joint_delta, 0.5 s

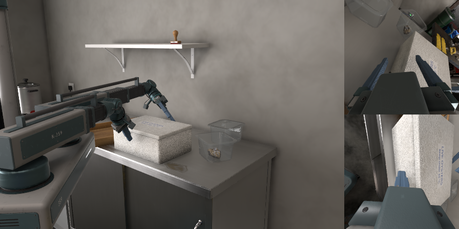R joints -68 28 66 1 -52 -62, 284 428 105, 21 57 -79, 71 47 53, 0. L joints 62 147 142 48 -108 -62, 491 633 143, 48 -61 -63, -31 -79 53, 80. Torso joints 705. Camera 423 -972 563, 5 97 -24, 100 -5 -2

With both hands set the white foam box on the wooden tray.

R500501501500501500501 L492495495469477460500
